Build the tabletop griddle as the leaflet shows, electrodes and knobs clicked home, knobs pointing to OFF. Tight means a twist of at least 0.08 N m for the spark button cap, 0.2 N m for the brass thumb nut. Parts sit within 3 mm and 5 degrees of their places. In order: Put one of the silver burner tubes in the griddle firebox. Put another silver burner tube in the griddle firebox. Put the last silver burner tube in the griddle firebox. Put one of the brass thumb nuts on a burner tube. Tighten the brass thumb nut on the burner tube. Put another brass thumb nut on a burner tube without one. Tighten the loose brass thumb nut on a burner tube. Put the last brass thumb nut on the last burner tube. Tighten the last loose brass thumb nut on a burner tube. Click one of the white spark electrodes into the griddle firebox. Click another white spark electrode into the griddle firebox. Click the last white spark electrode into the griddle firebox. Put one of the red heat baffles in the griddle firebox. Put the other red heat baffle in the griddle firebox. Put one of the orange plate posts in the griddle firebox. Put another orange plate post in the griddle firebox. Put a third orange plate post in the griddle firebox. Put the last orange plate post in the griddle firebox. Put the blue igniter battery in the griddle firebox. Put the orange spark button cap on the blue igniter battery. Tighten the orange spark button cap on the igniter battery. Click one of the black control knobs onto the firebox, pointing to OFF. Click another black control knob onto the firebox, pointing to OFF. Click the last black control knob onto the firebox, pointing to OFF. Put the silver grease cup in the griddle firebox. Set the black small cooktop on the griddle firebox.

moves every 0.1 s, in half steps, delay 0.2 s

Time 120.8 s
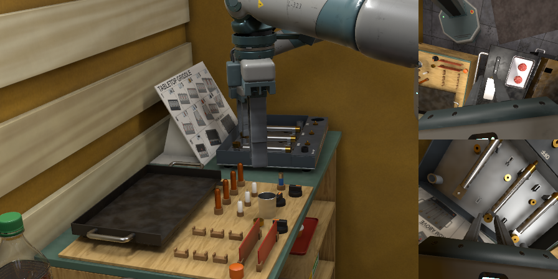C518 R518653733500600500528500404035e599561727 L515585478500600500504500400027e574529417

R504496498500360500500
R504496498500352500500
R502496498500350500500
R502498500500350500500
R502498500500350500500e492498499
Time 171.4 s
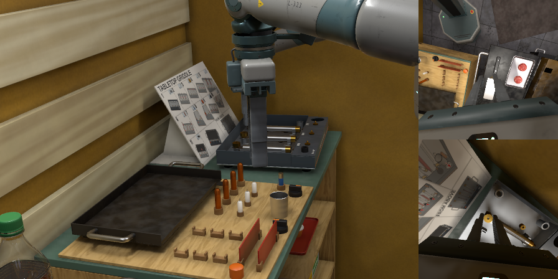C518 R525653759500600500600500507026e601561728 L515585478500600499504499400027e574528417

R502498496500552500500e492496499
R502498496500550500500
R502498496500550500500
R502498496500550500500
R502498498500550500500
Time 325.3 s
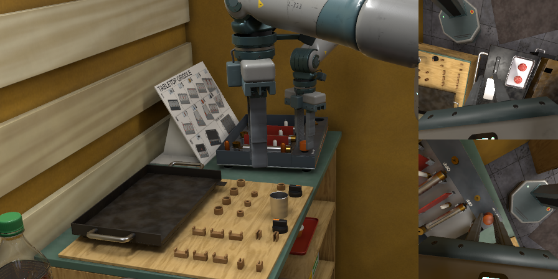C518 R562648675499600501561501421030e619553731 L515585478500600500504500400027e574529418

R502498500500562500500
R502498500500606502500
R502498500500636502500
R502498500500648502500
R502498500498652502500e500510500 Le498500500
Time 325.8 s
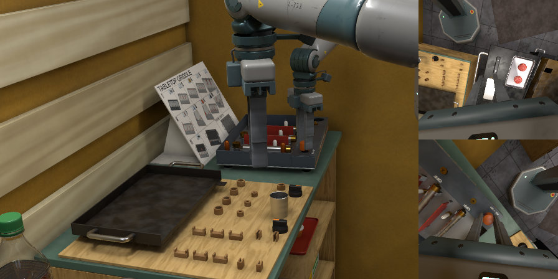C518 R562648675500600501521501402030e619553731 L515585478500600500504500400027e574529418

R502498500498652502500
R502498500498656502500
R502498500500662502500
R502498500500658502500
R502498500500656504500
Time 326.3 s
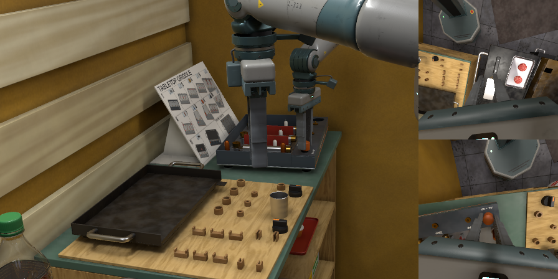C518 R562648675500600501426501433030e619554731 L515585478500600500504500400027e574529418

R502498500500654504500
R502498500500654504500
R502498500498654504500
R502498500498654504500
R502498500500654504500
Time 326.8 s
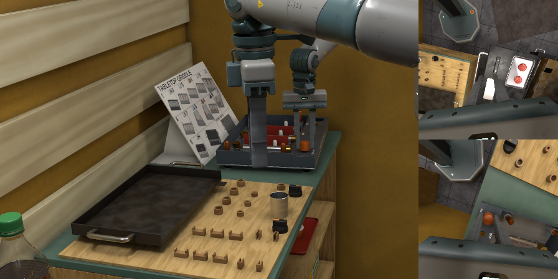C518 R562648675500600501405500532030e619554731 L515585478500600500504500400027e574529418

R502498500500654502500
R502498500500654502500
R502498500500654502500
R502498500500654504500
R502498500500654502500
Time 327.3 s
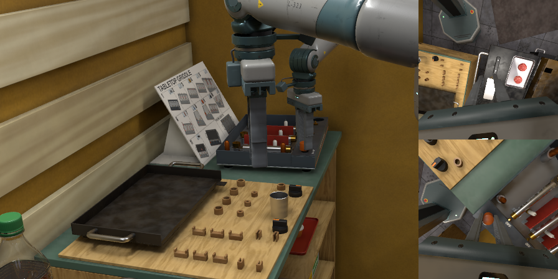C518 R562648675500600500482500598030e619554731 L515585478500600500504500400027e574529418

R502498500500654502500
R502498500500654502500
R502498500500654502500
R502498500500654502500
R502498500500654502500
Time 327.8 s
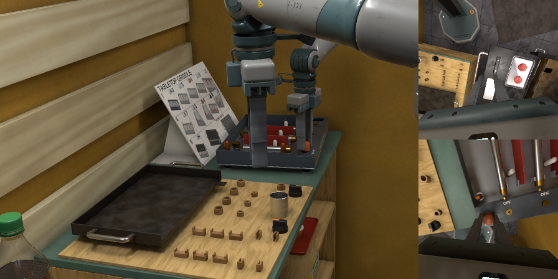C518 R562648675500600500577500564030e619554731 L515585478500600500504500400027e574529418

R502498500500654502500
R502498500500646502500
R502498500500610502500
R502498500500568502500
R502498500500532502500
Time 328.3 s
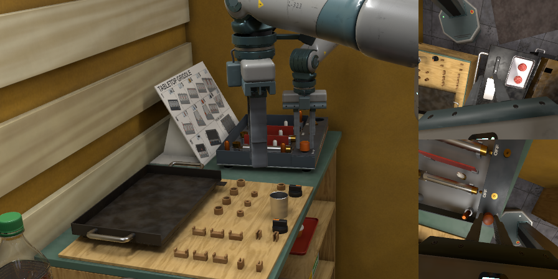C518 R562648675500600501595500470030e619554731 L515585478500600500504500400027e574529418

hold
hold
hold
hold
R502498500500500502510
hold
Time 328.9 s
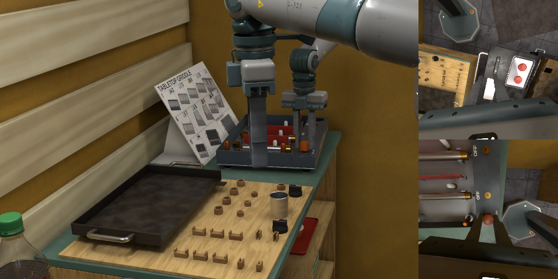C518 R562648675500600500590500457030e619554731 L515585478500600500504500400027e574529418

hold
hold
R502498498500476500500
R502498498502430500500
R502498498502388500500
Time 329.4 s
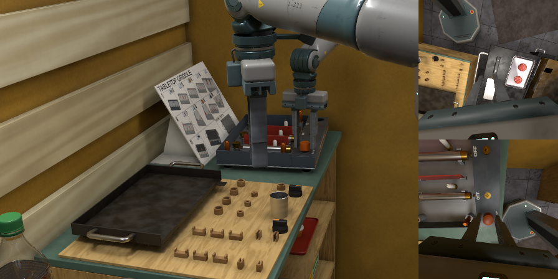C518 R562648675500600500590501457040e620553731 L515585478500600500504500400027e574529418

R502498500502362500500
R502498500500354498500
R502498500500350498500
R502500500500348498500
R502500500502348500500
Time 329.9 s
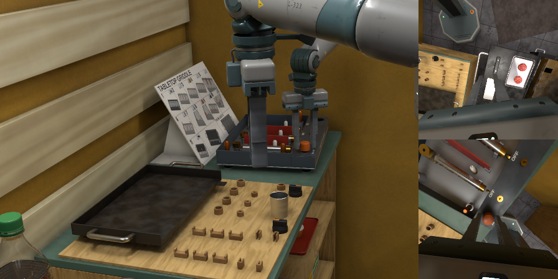C518 R562648675500600501594500533040e619553731 L515585478500600500504500400027e574529418

R500498500502348500500
R502498498500348500500
R502498498500348498500
R502498500500348498500
R502498500502348500500
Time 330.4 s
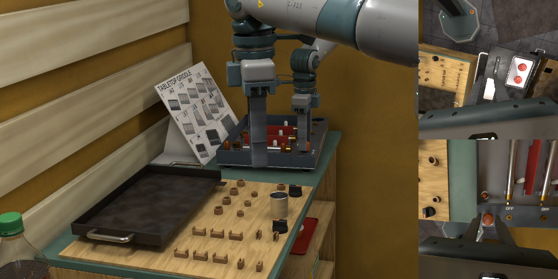C518 R562648675500600501518499598040e619553731 L515585478500600500504500400027e574529418

R502498500502348500500
R502498500502348500500
R502498498500348498500
R502498498500348498500
R502498498500348498500
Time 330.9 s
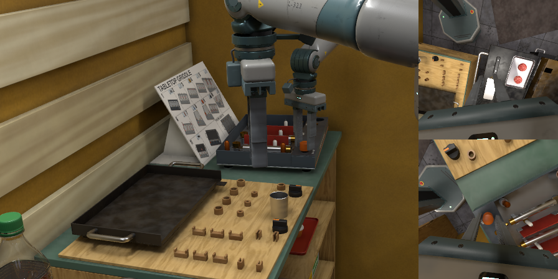C518 R562648675499600501424499565040e619553731 L515585478500600500504500400027e574529418

R502498500502348498500
R502498500502348498500
R502498500502348498500
R502498500500348498500
R502498500500348498500
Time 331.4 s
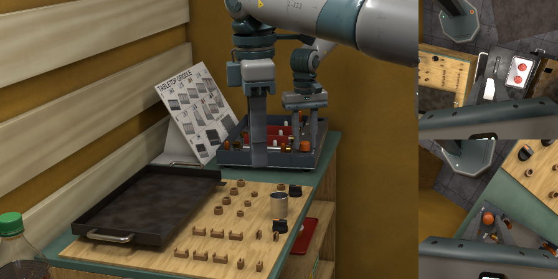C518 R562648675500600501406500467040e619553731 L515585478500600500504500400027e574529418

R502498500500348500500
R502500500502348500500
R502500500502348500500
R502498498502348500500
R502498498502360498500
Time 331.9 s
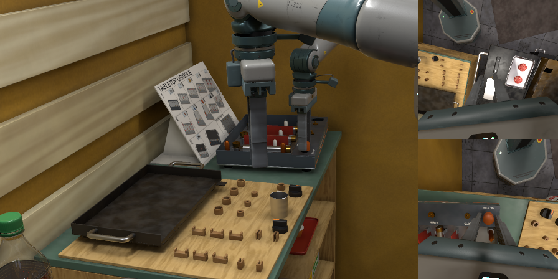C518 R562648675499600501482500402040e619553731 L515585478500600500504500400027e574529418

R502498500502392498500
R502498500500428500460
R502498500500462500500
hold
hold
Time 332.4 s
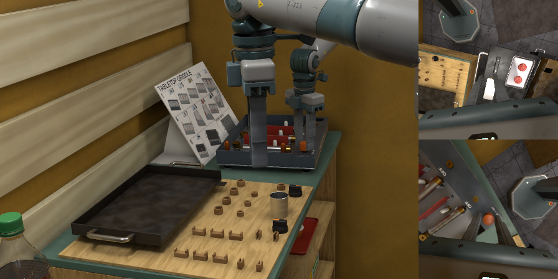C518 R562648675500600501557501418030e619553731 L515585478500600500504500400027e574529418

R502498500500512500500
R502498500500556500500
R502498500500600502500
R502498500500634502500
R502498500500648502500
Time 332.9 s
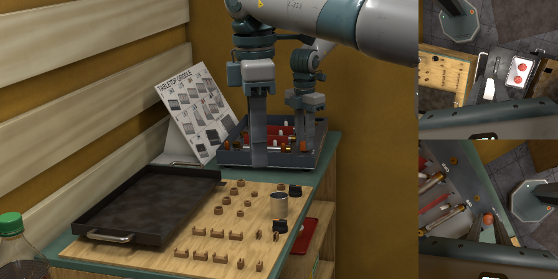C518 R562648675500600501548501412030e619553731 L515585478500600500504500400027e574529418

R502498500498652502500
R502498500498652502500
R502498500500654502500
R502498500500654502500
R502498500500654502500
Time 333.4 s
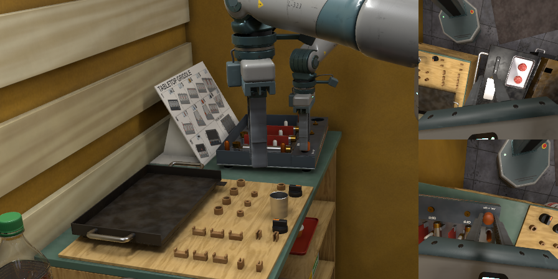C518 R562649675500600501452501412030e618553731 L515585478500600500504500400027e574529418

R502498500500654504500
R502498500500654504500
R502498500500654504500e504506500 Le496500502
R502498500498654504500
R502498500498654504500
